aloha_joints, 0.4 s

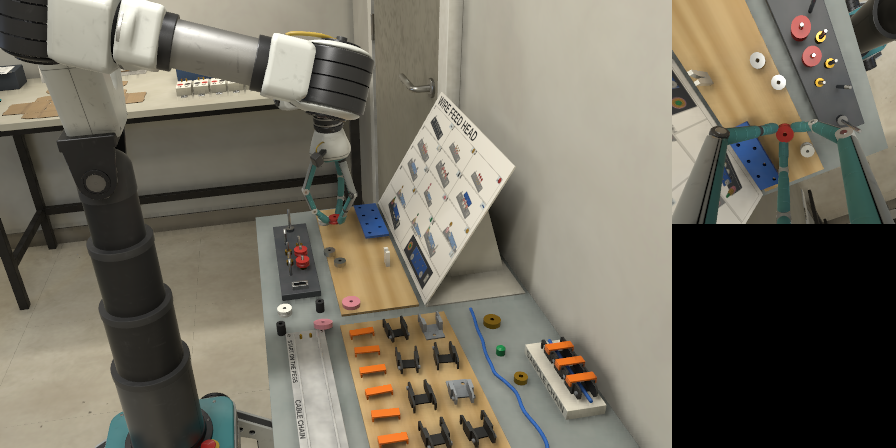R joints 75 10 -110 105 68 -73 -23, 426 109 56, 1 0 -100, -56 83 0, 21, tips 0 -16 198, 16 9 199, -15 8 199. Torso joints 484. Camera 279 -1098 715, 11 87 -49, 99 -15 -5
[1.304, 0.177, -1.916, 1.835, 1.184, -1.278, -0.398, 0.12, 0.000, -0.016, 0.198, 0.016, 0.009, 0.199, -0.015, 0.008, 0.199, 0.484]

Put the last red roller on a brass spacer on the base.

[1.310, 0.274, -1.972, 2.113, 1.090, -1.327, -0.310, 0.04, 0.000, -0.004, 0.194, -0.002, -0.001, 0.193, 0.003, 0.000, 0.193, 0.484]
